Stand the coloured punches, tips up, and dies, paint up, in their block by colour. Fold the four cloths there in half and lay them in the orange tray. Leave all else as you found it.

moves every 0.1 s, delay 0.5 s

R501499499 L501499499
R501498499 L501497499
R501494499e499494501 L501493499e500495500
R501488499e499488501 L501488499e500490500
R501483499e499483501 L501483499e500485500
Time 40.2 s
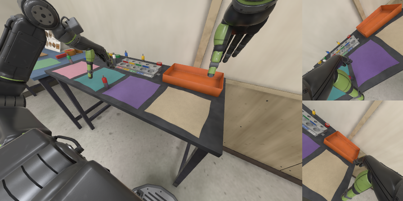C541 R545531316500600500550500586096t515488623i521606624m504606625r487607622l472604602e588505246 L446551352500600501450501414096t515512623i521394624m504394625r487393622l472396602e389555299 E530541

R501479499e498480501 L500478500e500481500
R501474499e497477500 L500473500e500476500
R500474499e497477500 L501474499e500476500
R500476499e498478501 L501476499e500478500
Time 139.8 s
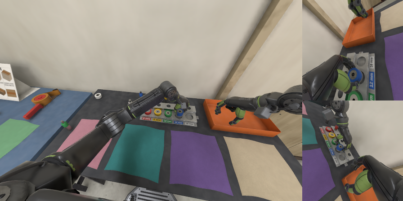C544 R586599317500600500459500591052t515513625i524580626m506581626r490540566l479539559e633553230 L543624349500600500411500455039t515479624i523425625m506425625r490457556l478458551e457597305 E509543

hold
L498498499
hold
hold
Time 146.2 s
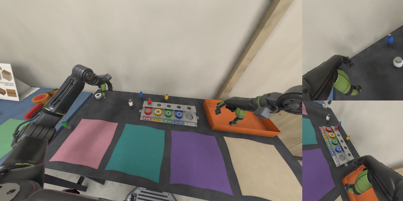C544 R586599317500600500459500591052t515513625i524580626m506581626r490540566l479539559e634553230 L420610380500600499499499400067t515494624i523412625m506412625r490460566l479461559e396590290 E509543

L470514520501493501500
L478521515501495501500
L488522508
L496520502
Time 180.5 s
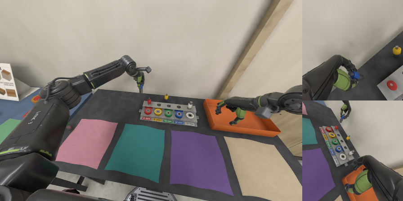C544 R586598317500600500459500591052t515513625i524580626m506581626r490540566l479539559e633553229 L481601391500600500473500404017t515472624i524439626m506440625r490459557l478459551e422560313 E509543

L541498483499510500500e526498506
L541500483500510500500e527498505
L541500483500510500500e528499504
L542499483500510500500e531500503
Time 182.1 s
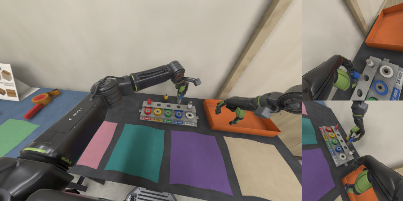C544 R586599317500600500459500591052t515513625i524580626m506581626r490540566l479539559e633553230 L545609366498600498435497424017t514472624i525440625m506440625r490457556l478458551e461563315 E509543

hold
hold
L497499499
L497500499501500499500
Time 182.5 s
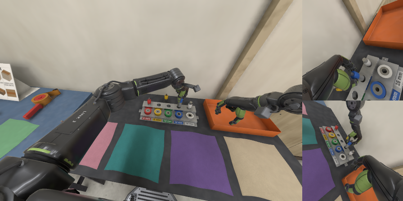C544 R586598317500600500459500591052t515513625i524580626m506581626r490540566l479539559e633553229 L545613366499600498436498424017t515471624i525439625m506440625r490457556l478458551e462566315 E509543

L497501498
L497500498500500499500
L498499499t503480494i497514495m500507497
hold
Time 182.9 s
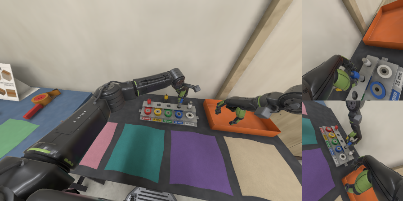C544 R586599317500600500459500591052t515513625i524580626m506581626r490540566l479539559e633553229 L545614366499600498436498424017t515471624i525439625m506440625r490457556l478458551e461566315 E509543

hold
hold
hold
L499499499
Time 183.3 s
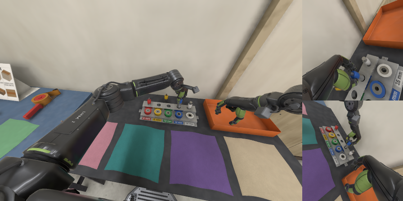C544 R586599317500600500459500591052t515513625i524580626m506581626r490540566l479539559e633553229 L544615366500600499436499424017t515471624i525439625m506440625r490457556l478458551e460567315 E509543

L499501499
L499503498
L499504498
L499504499
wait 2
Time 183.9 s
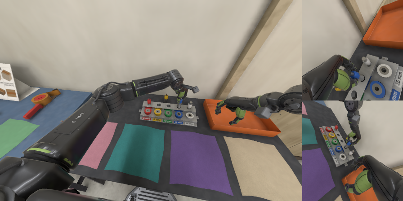C544 R586599317500600500459500591052t515513625i524580626m506581626r490540566l479539559e633553229 L545615366500600498435499424017t515472624i525439625m506440625r490457556l478458551e460567315 E509543

hold
L498502499i496515494
L498505499
L499507499
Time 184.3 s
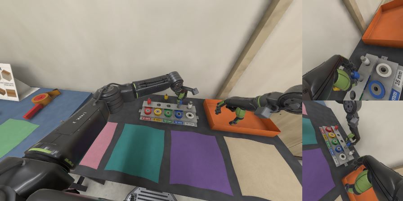C544 R586599317500600500459500591052t515513625i524580626m506581626r490540566l479539559e633553229 L545618366500600498435499424017t515472624i525439625m506440625r490457556l478458551e460569315 E509543

L499506499
L499506499
L499505499
L499502498
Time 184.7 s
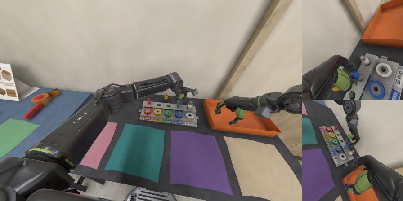C544 R586599317500600500459500591052t515513625i524580626m506581626r490540566l479539559e633553229 L545619366500600498435499424017t515472624i524439625m506440625r490457556l478458551e460570315 E509543

hold
L498498499
hold
L499499499t503485496i498511496m500505498
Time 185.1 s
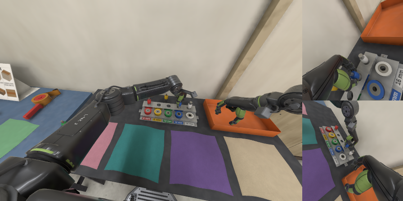C544 R586599317500600500459500591052t515513625i524580626m506581626r490540566l479539559e633553229 L545623366500600499435499424017t515472624i523439625m506440625r490457556l478458551e461571314 E509543

Lt501495499i499504499m500502500
Lt500501500i500499500m500499500
Lt500503500i500497500m500497500
Lt500505500i500495500m500495500
Lt500511500i500486500m500485500r500502504l500501501
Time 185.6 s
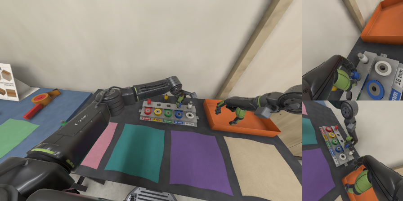C544 R586599317500600500459500591052t515513625i524580626m506581626r490540566l479539559e633553229 L545623366500600499435499424017t515472624i523439625m506440625r490457556l478458551e461572314 E509543

Lt500508500i500488500m500487500r500501504l501502505
Lt500504500i500492500m501491500r500502507l500501504
Ll500501503
Lr500500503l500500502
Lr500500502
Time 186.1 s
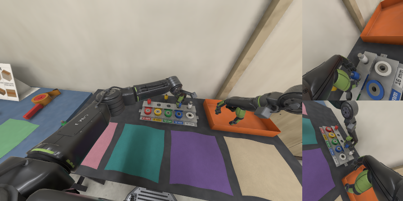C544 R586599317500600500459500591052t515513625i524580626m506581626r490540566l479539559e633553230 L545623366500600499435499424030t515478624i523432626m506433625r490458557l478459551e461572314 E509543

Lr500500502l501500502
Lr500500502
Lr500500502l500500502
Ll500500502
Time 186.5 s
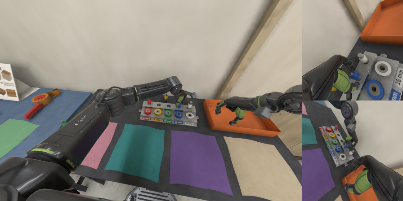C544 R586599317500600500459500591052t515513625i524580626m506581626r490540566l479539559e633553230 L545623366500600499435499424043t515482624i523424626m507425625r490459564l478460556e461572314 E509543

L498497499t500505500i500495500m500495500
L498488499
L498476499e499485502
L497465498
L493460497500499500500
L481470491500497500500
L468483486501494500500
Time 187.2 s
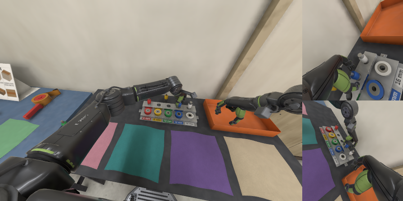C544 R586599317500600500459500591052t515513625i524580626m506581626r490540566l479539559e633553230 L545621366500600499435499424049t514485625i523421626m507421625r490460566l478460559e461571314 E509543

L459493483500493500500
L456496481500492500500e456497500
L454498480500492500500e458496498
L455498479500492501500
